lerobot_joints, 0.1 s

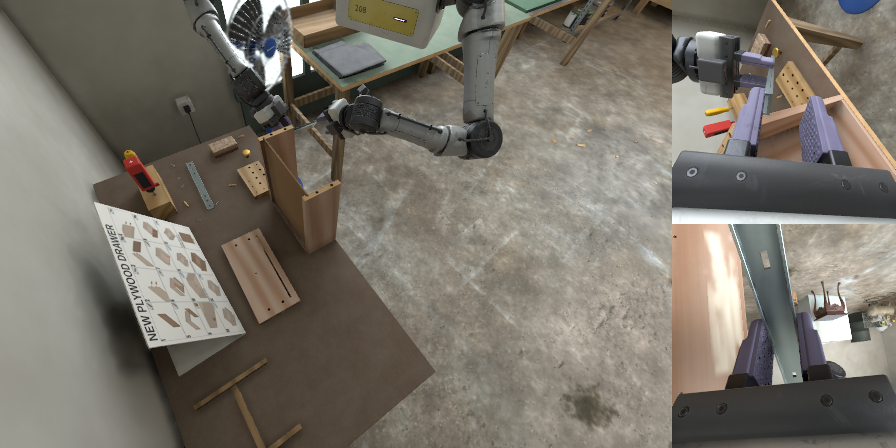R joints 71 58 -109 117 94 -30 -45, 384 -171 993, 0 65 -76, -100 0 0, 25. L joints 42 28 -60 113 86 -67 59, 376 -29 1082, -26 -74 -62, 0 64 -77, 35. Torso joints 502. Base. Camera 1050 284 1700, -50 -19 -85, -43 90 5
{"right_j1.pos": 71.0, "right_j2.pos": 58.4, "right_j3.pos": -109.0, "right_j4.pos": 117.2, "right_j5.pos": 93.5, "right_j6.pos": -30.4, "right_j7.pos": -45.3, "right_grip.pos": 26, "left_j1.pos": 41.8, "left_j2.pos": 27.8, "left_j3.pos": -60.3, "left_j4.pos": 113.3, "left_j5.pos": 85.5, "left_j6.pos": -67.0, "left_j7.pos": 59.2, "left_grip.pos": 37, "t1.pos": 501.9, "forward.pos": 0.0, "left.pos": 0.0, "turn_left.pos": 0.0}

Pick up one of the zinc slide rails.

{"right_j1.pos": 71.5, "right_j2.pos": 56.2, "right_j3.pos": -110.9, "right_j4.pos": 117.5, "right_j5.pos": 89.9, "right_j6.pos": -28.5, "right_j7.pos": -40.8, "right_grip.pos": 0, "left_j1.pos": 42.4, "left_j2.pos": 28.1, "left_j3.pos": -61.0, "left_j4.pos": 113.4, "left_j5.pos": 85.9, "left_j6.pos": -66.4, "left_j7.pos": 59.3, "left_grip.pos": 37, "t1.pos": 501.4, "forward.pos": 0.2, "left.pos": 0.0, "turn_left.pos": 0.0}
